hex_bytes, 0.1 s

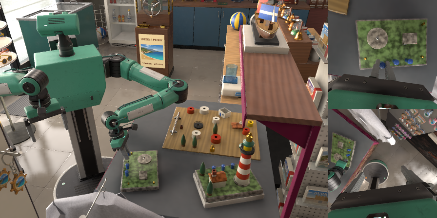R -440 613 830, 1 100 0, -82 1 -58, 110. L -195 890 1004, 28 96 -5, -17 0 -99, 16. Base. Camera 954, -1 53 85, 100 2 0

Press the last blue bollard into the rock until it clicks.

8008008008008008000007F18058417F37FB7FCFFC800800800
